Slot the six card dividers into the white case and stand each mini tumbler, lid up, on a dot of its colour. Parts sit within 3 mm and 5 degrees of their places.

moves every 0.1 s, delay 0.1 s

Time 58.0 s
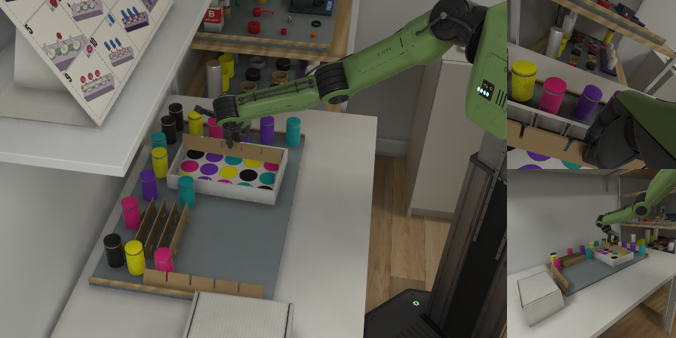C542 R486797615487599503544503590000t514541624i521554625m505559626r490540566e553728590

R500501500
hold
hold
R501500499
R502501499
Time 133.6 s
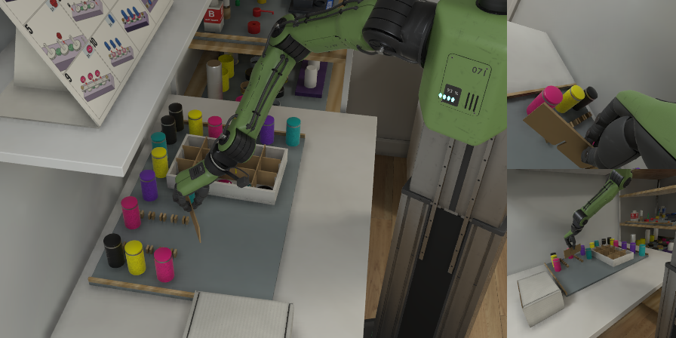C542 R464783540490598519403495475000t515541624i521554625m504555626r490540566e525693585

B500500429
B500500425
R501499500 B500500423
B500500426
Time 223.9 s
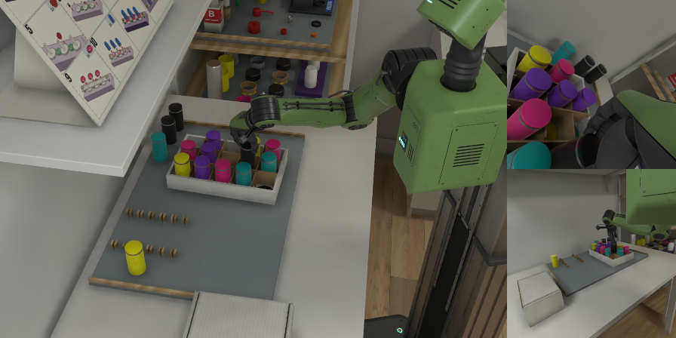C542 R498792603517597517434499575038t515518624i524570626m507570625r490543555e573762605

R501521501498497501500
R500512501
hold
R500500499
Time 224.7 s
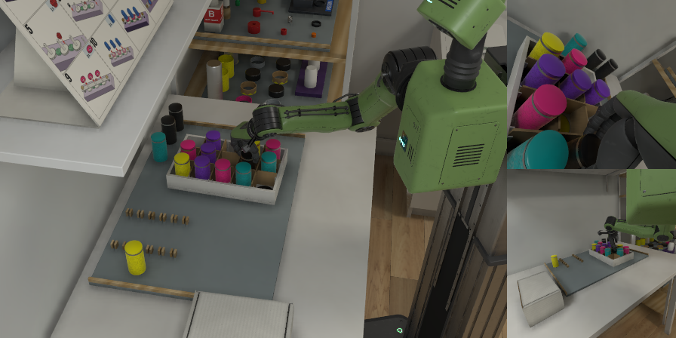C542 R498798603516597515432500573038t514517625i524570626m506570626r490543555e576763605

R500499500t500498500i500502500m500502500
Rt500497500i500503500m500503500
R500499500t500496500i500504500m500504500
R500497500500501500500t500491500i500512500m500512500r500498505
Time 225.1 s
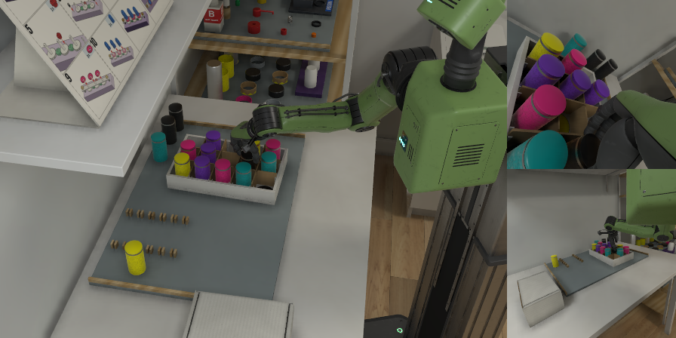C542 R498798603516597516432500573045t514514625i524574626m506574626r490543555e576762605

R498485499501503499500t501495500i500510500r500499505
R494474497501504499500t501498500r500499505
R483473492499501499500r500499506
R472480486497496497500
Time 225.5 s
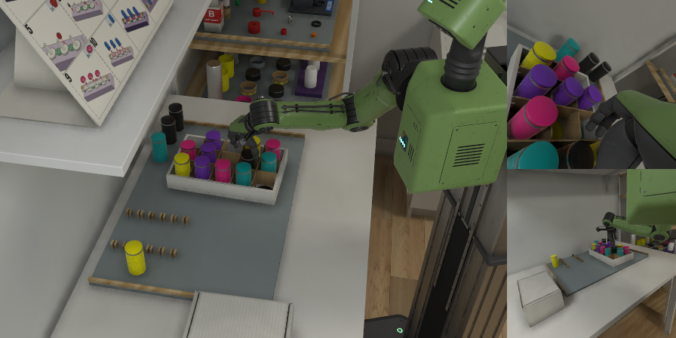C542 R497791603517597516435499576060t515509625i524583626m506584626r490541561e572762604

R460491478494490497500r500499504
R452501471492486497500
R451506466492483498500
R452506463493481499500
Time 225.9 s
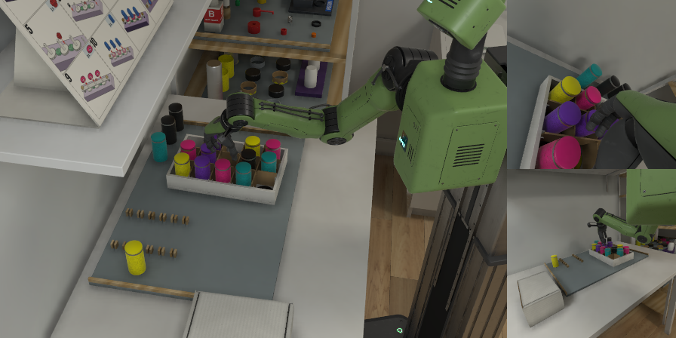C542 R479788593520597509424510565059t515510625i524583626m506584626r490540566e557764593

R454506460493480500500
R455505458494481500500
R457504455495480501500
R460503453496480503500
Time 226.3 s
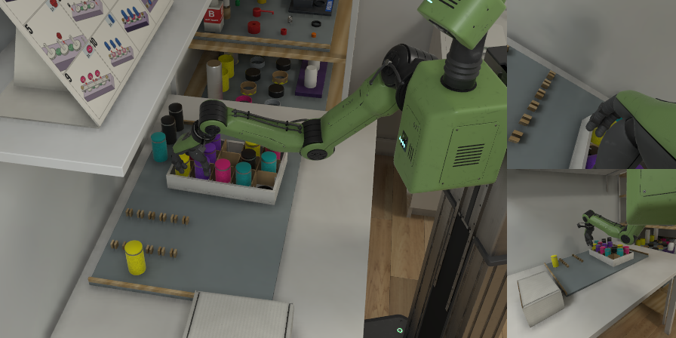C542 R458791574519598506408516536059t515510625i524583626m506584626r490540566e540763573

R463502451496480504500
R465501449497480504500
R467500447498480504500
R471500446498481505500
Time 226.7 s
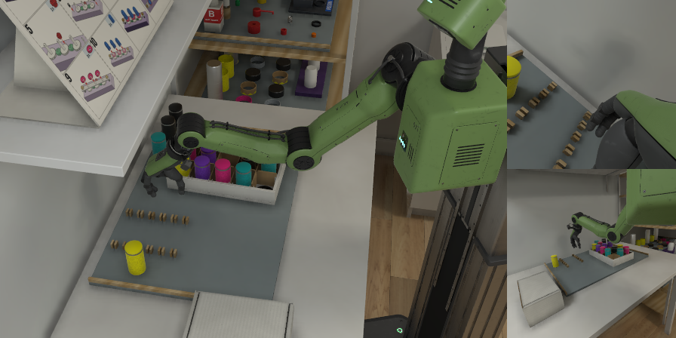C542 R442791553513599506401513508059t515510625i524584626m506584626r490540566e531757559

R474499444499481506500
R477498443499481506500
R480499443500481506500
R483501446500483506500
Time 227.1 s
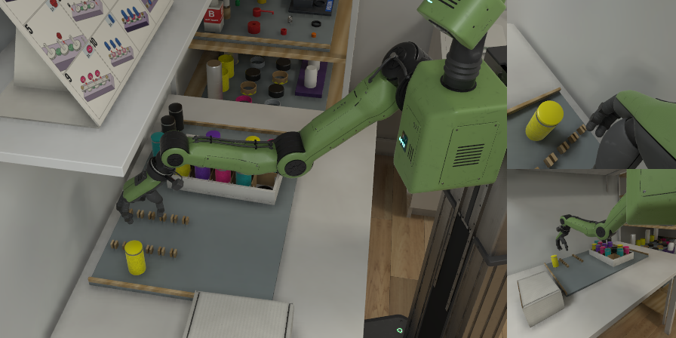C542 R432791529503600508402505480059t515510625i524584626m506584626r490540566e524751545

R489508458500487505500
R495513472500492504500
R499511487
hold
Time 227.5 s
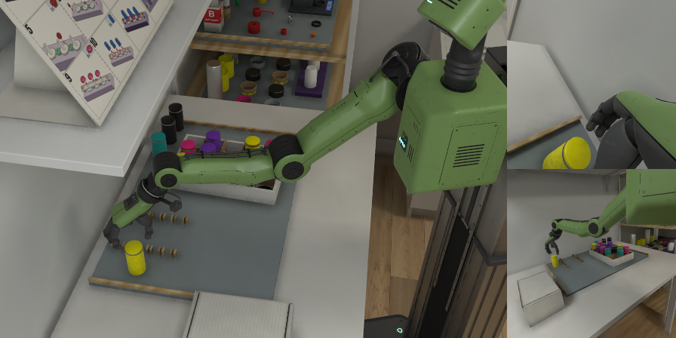C542 R428794517497600508406500467059t515510625i524584626m506584626r490540566e523747539

R500500499500500500500
hold
hold
R500506500t500503500i499497500m500495500
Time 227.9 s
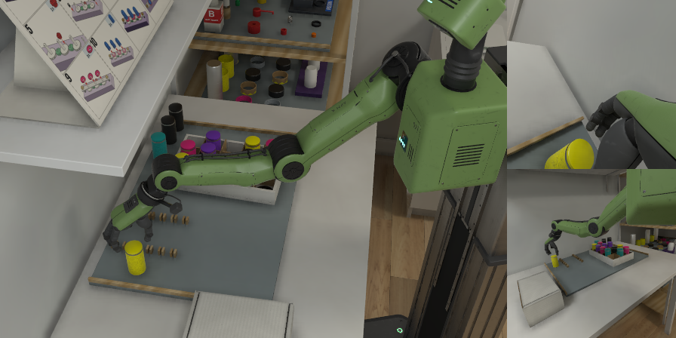C542 R428795516497600508406500466059t515510625i524584626m506584626r490540566e523747539

R500512500t500504500i499496500
R500514500i500496500m500494500
R499511500t500504500i500495500m501494500
R500507500t500504500i500495500m501494500
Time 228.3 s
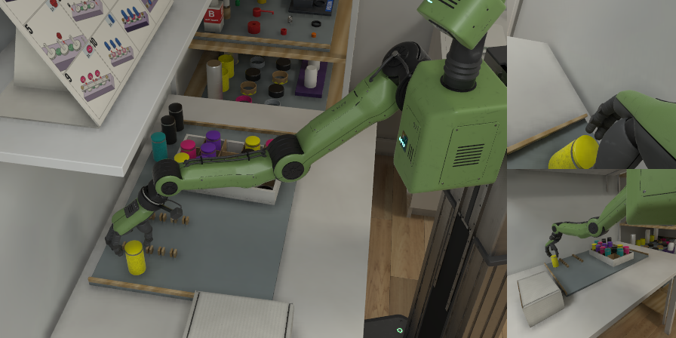C542 R428800516497600508406500467050t515514625i524579626m506577626r490540566e523747539

R500504500t500504500i500494500m500494500
Rt500504500i500494500m500494500
Rt500505500i500493500m500494500
Rt500500499i500493499m500498499
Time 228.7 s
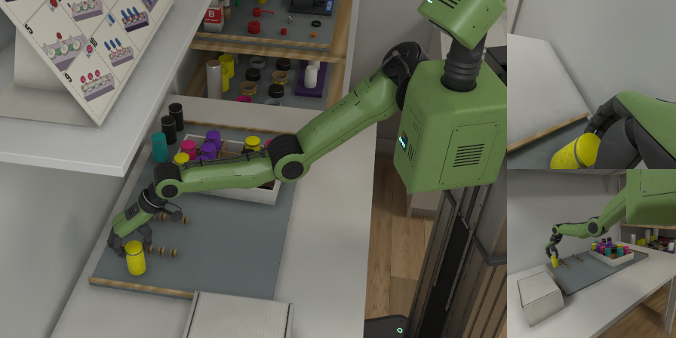C542 R428801516497600508406500467040t515517625i524572626m506571626r490540566e522747539

Rt500503499i500498499m500497498
Rt500509499i500497499m500496498r500500499
Rt501515498i499496499m500495499r500500497
Rt501516498i499494499m500494499
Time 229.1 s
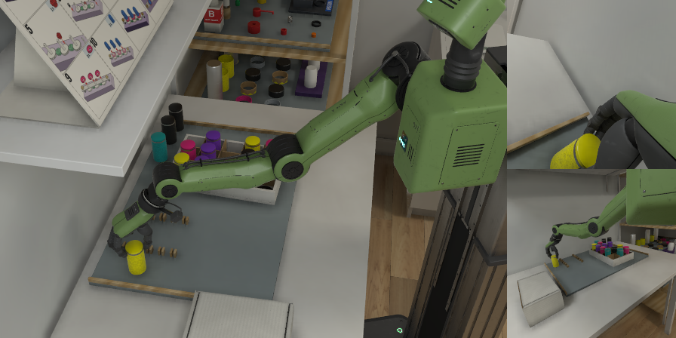C542 R428801516497600508406500467038t515517624i524571625m507570625r490540564e522747539

R500497500i499493498m499493498r500500497
R500487501r500500497
R500475505500502500500
R501468519500506499500i499493499m500493498r500501497
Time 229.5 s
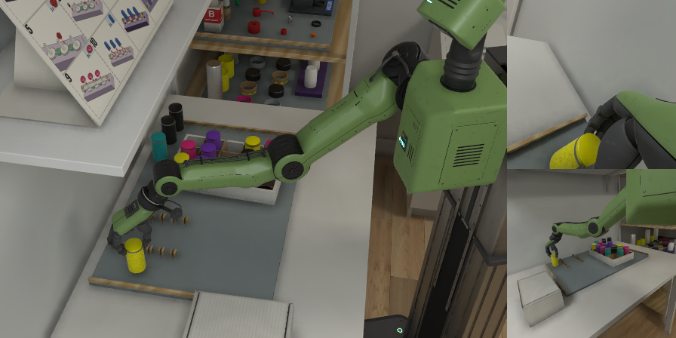C542 R428796517497600508405500467037t515518624i524571625m506570625r490540561e523747539

R504469535500510497500
R508475549499515497500r500501497
R511482556499518497500
R515487559500519497500
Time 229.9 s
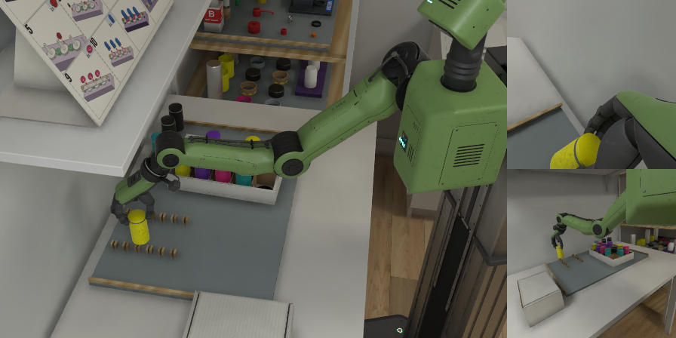C542 R431785535502600507401503487037t515518624i524571625m506570625r490541557e524751549

R518489558500519497500r500501499
R521490558500520498500
R523490557501520499500
R527489556501520499500r500501499
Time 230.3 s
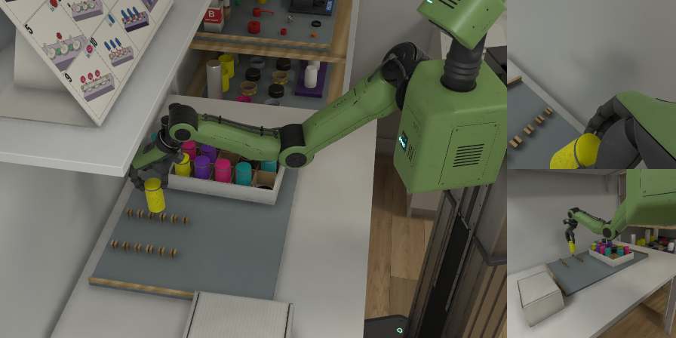C542 R439781556506600506401506512037t515518624i524571625m506570625r490542557e528755559

R530488554502521500500
R533487552502521501500
R536487549503521502500
R539485546504520502500
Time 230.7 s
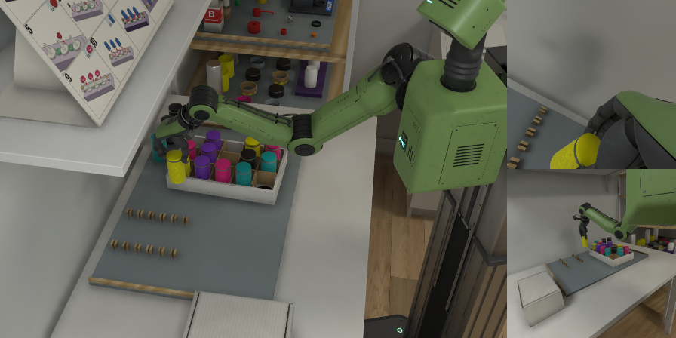C542 R452776578507600506409504541037t515518624i524571625m506570625r490543556e535758575

R542484544505520503500
R545484541506520505500
R546485537506520506500
R545489532505520505500
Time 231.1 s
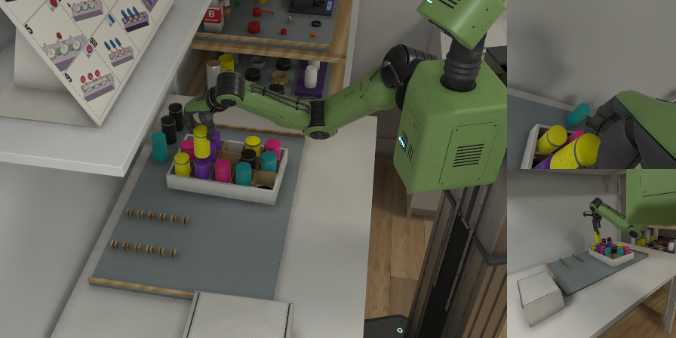C542 R472769598502599513428492569037t515518624i524571625m506570625r490543556e550758597

R540497526504520504500
R527514519500519500500
R513528512496517496500
R504534506494513495500
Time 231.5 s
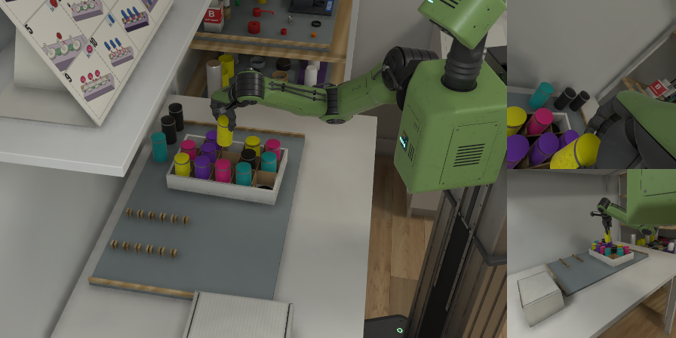C542 R484773606504599513449491585037t515518624i524571625m506570625r490543556e558757604

R500532503495510496500
R500520502497505498500
hold
R500500500500500500500
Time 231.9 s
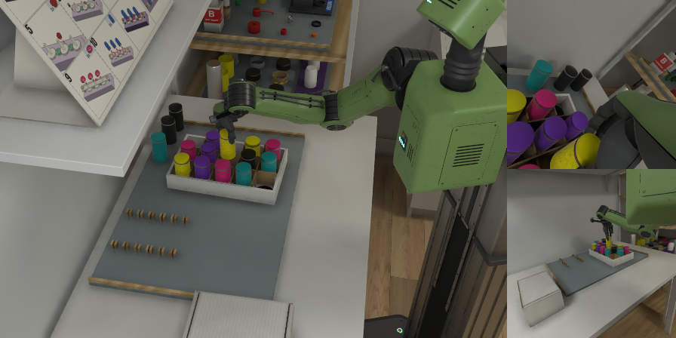C542 R484782607509599507457497590037t515518624i524571625m506570625r490543556e558759602

hold
R500501500
R500510499500498500500
R500520499499496500500
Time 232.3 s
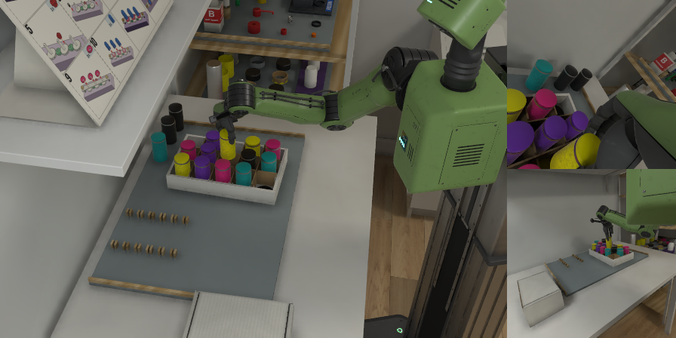C542 R484784607509599507456498590037t515518624i524571625m506570625r490543556e559759602

R500528499499496501500
R501531500498496501500
R501526500
R500519501499498500500
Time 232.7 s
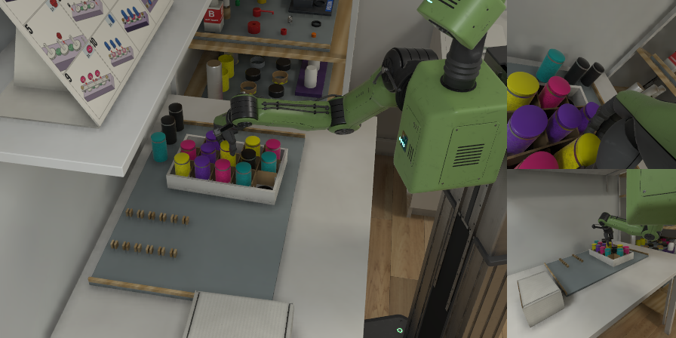C542 R484795607508600505451499587037t515518624i524571625m506570625r490543556e564762601

R499510500
hold
hold
hold
R500499500t500507499i500496499m500497499
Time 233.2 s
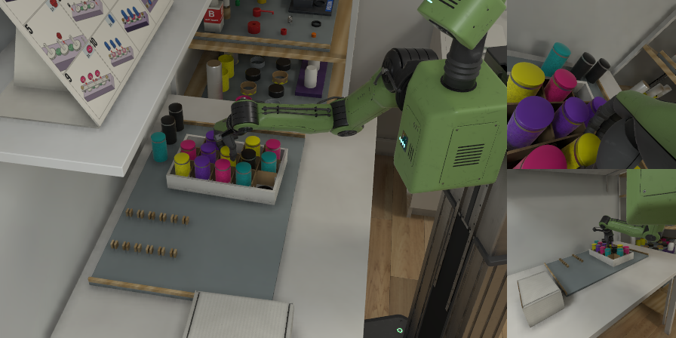C542 R484798607508600505450500587037t515518624i524571625m506570625r490543556e564763600

Rt501500500i500499500m500499500
Rt500498500i500502500m500502500
Rt500498500i500503500m500503500
R500499500t500497500i500504500m500504500
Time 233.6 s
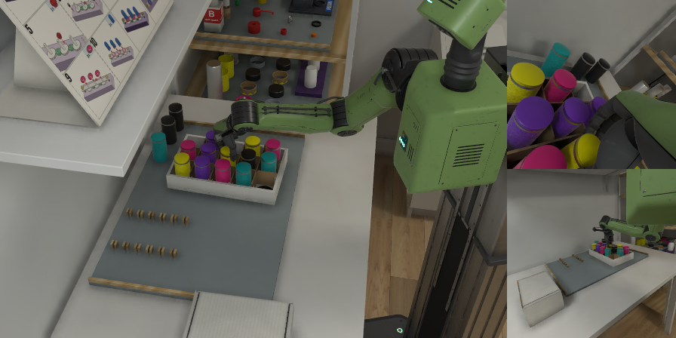C542 R484798607508600505450500587041t516516625i524572626m506571626r490543556e564763600

R500497500500501500500t500493500i500509500m500510500r500499502
R500488499501502500500i500510500m500511500r500498506
R499479500501503500500t500496500r500498508
R495477503501504500500t500499500r500498506
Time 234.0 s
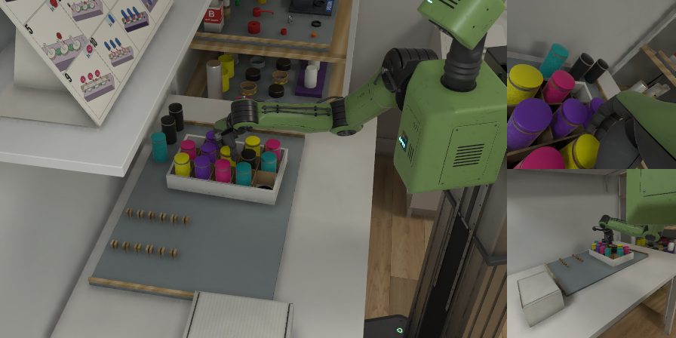C542 R484795607508600505452499588057t515510625i524582626m506582626r490541560e563762601

R488480506501504501500r500499504
R478488512500502502500r500500503
R470496517499501503500t500501500
R470500518499501503500
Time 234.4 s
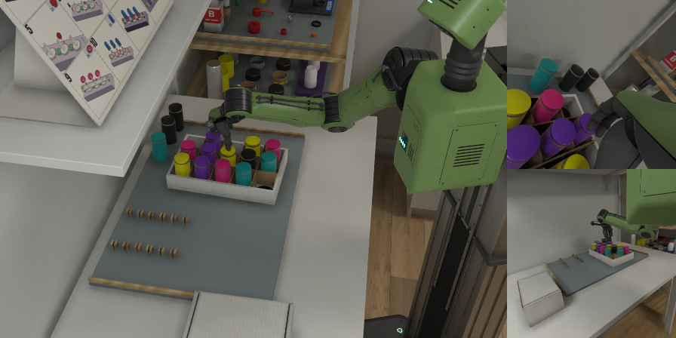C542 R479788610506600506455498590060t515509625i524584626m506584626r490540565e557759601

R475501516499500503500
R486501509
R496500503
hold
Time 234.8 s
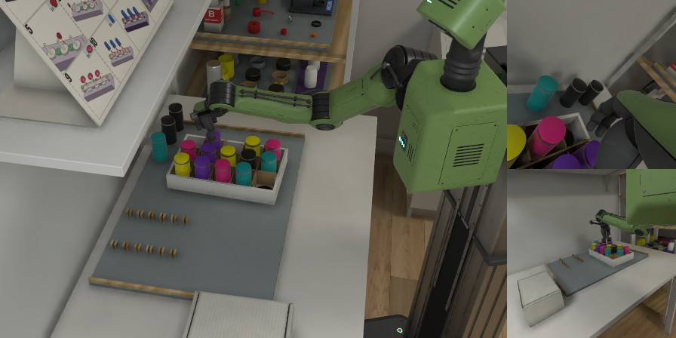C542 R468788616503600504456498590059t515510625i524584626m506584626r490540566e551757599

hold
hold
B500500504
B500500512
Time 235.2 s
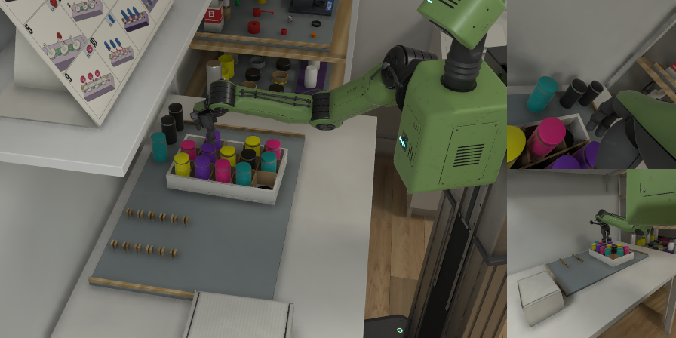C542 R468788616503600504456497590059t515510625i524584626m506584626r490540566e551757599

B500500522
B500500531
R499500499 B500500538
B500500546
